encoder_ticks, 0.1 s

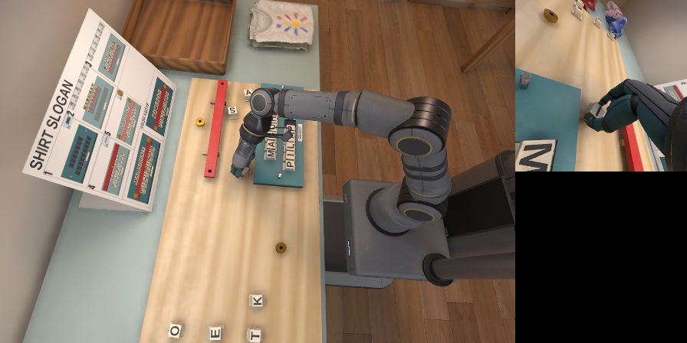R joints 21 27 -1 91 43 62 -100, 514 -65 34, 0 0 -100, 53 85 0, 13, tips 13 21 105, 13 57 105, 6 37 62. Torso joints 358. Base. Camera 500 223 739, -4 -38 -93, -100 -7 7
2283,2355,2035,3079,2532,2758,909,13,13,21,105,13,57,105,6,37,62,358,0,0,2048

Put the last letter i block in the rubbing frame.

2283,2355,2035,3079,2532,2758,909,7,13,25,105,13,54,105,6,37,62,358,0,0,2048
